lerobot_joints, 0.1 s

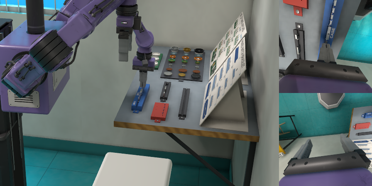R joints 138 46 83 103 76 140 -172, 387 -173 391, 0 0 -100, 0 100 0, 94. L joints 152 18 -15 119 -8 -36 88, 414 377 56, 0 0 -100, -100 7 0, 2. Torso joints 714. Base. Camera 530 -1562 868, -6 91 -40, 100 8 3
{"right_j1.pos": 138.0, "right_j2.pos": 46.3, "right_j3.pos": 83.4, "right_j4.pos": 103.1, "right_j5.pos": 75.6, "right_j6.pos": 140.4, "right_j7.pos": -172.4, "right_grip.pos": 100, "left_j1.pos": 152.3, "left_j2.pos": 18.1, "left_j3.pos": -14.9, "left_j4.pos": 118.7, "left_j5.pos": -7.7, "left_j6.pos": -35.7, "left_j7.pos": 87.7, "left_grip.pos": 2, "t1.pos": 714.3, "forward.pos": 0.0, "left.pos": 0.0, "turn_left.pos": 0.0}

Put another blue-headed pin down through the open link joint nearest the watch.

{"right_j1.pos": 138.1, "right_j2.pos": 46.3, "right_j3.pos": 83.4, "right_j4.pos": 103.2, "right_j5.pos": 75.6, "right_j6.pos": 140.4, "right_j7.pos": -172.4, "right_grip.pos": 100, "left_j1.pos": 151.5, "left_j2.pos": 18.2, "left_j3.pos": -14.8, "left_j4.pos": 118.7, "left_j5.pos": -7.9, "left_j6.pos": -34.9, "left_j7.pos": 87.5, "left_grip.pos": 0, "t1.pos": 714.3, "forward.pos": -0.1, "left.pos": 0.0, "turn_left.pos": 0.0}
